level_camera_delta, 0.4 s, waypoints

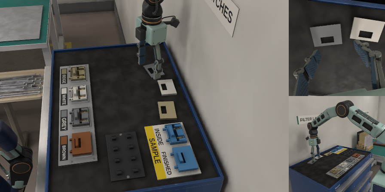R 33 670 896, -1 100 0, 53 0 -85, 87. Camera 716, 2 67 74, 100 -2 0

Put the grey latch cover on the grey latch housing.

R519505533500517499500
